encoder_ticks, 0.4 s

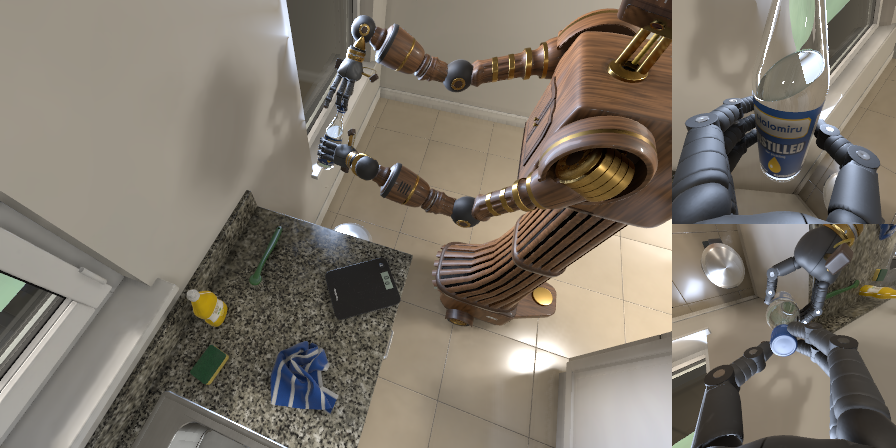R joints 66 -11 51 26 -101 -68, 756 -5 1196, 14 52 -84, 4 84 53, 23, tips 0 -21 144, 23 13 146, 0 20 146, -23 78 145. L joints 26 -4 82 -143 52 -164, 769 80 1067, 76 -53 -37, -65 -60 -48, 57, tips 0 39 144, 23 -35 147, 0 -35 146, -23 -35 147. Torso joints 874. Camera 410 861 1971, 21 -46 -86, -93 -36 -4
2794,1928,2624,2341,903,1278,23,0,-21,144,23,13,146,0,20,146,-23,78,145,2344,1998,2980,425,2638,186,57,0,39,144,23,-35,147,0,-35,146,-23,-35,147,874

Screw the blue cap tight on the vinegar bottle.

2783,1930,2642,2339,896,1811,8,0,8,130,23,-10,134,0,-4,136,-23,78,145,2342,1997,2985,423,2640,189,42,0,5,134,23,-15,142,0,-17,142,-23,-16,142,874
